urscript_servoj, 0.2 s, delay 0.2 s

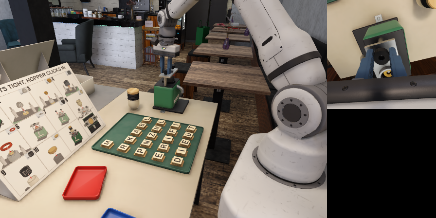R joints 28 39 81 0 59 -121, 610 -293 203, 0 0 -100, 100 5 0, 25. Torso joints 506. Base. Camera 107 525 500, 47 -75 -46, -84 -54 2
servoj([0.4909, 0.6890, 1.4120, 0.0022, 1.0362, -2.1122])
rq_move(198)
set_torso([0.506])
set_base([0.000, 0.000, 0.0000])

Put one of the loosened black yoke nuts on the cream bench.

servoj([0.4915, 0.6872, 1.4087, -0.0010, 1.0431, -2.9118])
rq_move(221)
